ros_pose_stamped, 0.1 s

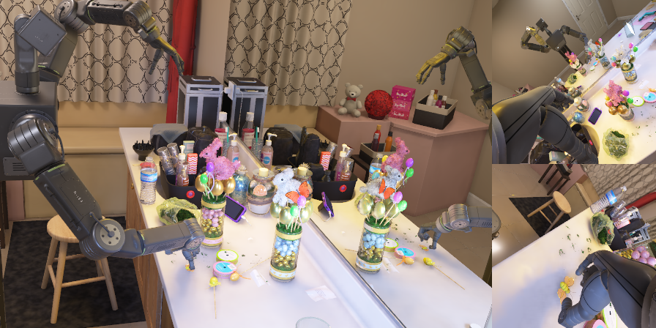R 532 -130 20, 24 0 -97, -1 100 -1, 27, tips 13 12 93, 13 66 93, 5 37 62, -9 34 55, -18 33 50. L 470 130 599, 0 0 -100, -100 0 0, 81, tips 13 10 103, 18 -89 104, 3 -89 105, -11 -90 102, -24 -88 86. Camera 157 -1580 978, 32 87 -36, 95 -30 10
right_pose: {position: {x: 0.5316, y: -0.1298, z: 0.0199}, orientation: {x: -0.007, y: 0.993, z: -0.002, w: 0.118}}
right_gripper: {position: 0.0267}
right_thumb: {thumb_x: 0.0133, thumb_y: 0.0122, thumb_z: 0.0925}
right_index: {index_x: 0.0134, index_y: 0.0665, index_z: 0.0928}
right_middle: {middle_x: 0.0047, middle_y: 0.0365, middle_z: 0.0616}
right_ring: {ring_x: -0.0086, ring_y: 0.0337, ring_z: 0.0549}
right_little: {little_x: -0.0176, little_y: 0.0326, little_z: 0.0496}
left_pose: {position: {x: 0.4696, y: 0.1298, z: 0.5990}, orientation: {x: 0.707, y: -0.707, z: -0.001, w: 0.001}}
left_gripper: {position: 0.0806}
left_thumb: {thumb_x: 0.0126, thumb_y: 0.0103, thumb_z: 0.1033}
left_index: {index_x: 0.0177, index_y: -0.0890, index_z: 0.1043}
left_middle: {middle_x: 0.0033, middle_y: -0.0895, middle_z: 0.1053}
left_ring: {ring_x: -0.0105, ring_y: -0.0901, ring_z: 0.1021}
left_little: {little_x: -0.0237, little_y: -0.0879, little_z: 0.0858}

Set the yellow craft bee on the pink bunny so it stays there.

right_pose: {position: {x: 0.5319, y: -0.1292, z: 0.0121}, orientation: {x: -0.007, y: 0.993, z: -0.002, w: 0.119}}
right_gripper: {position: 0.0310}
right_thumb: {thumb_x: 0.0125, thumb_y: 0.0091, thumb_z: 0.0905}
right_index: {index_x: 0.0130, index_y: 0.0695, index_z: 0.0911}
right_middle: {middle_x: 0.0045, middle_y: 0.0366, middle_z: 0.0621}
right_ring: {ring_x: -0.0088, ring_y: 0.0338, ring_z: 0.0553}
right_little: {little_x: -0.0180, little_y: 0.0330, little_z: 0.0502}
left_pose: {position: {x: 0.4697, y: 0.1298, z: 0.5990}, orientation: {x: 0.707, y: -0.707, z: -0.001, w: 0.001}}
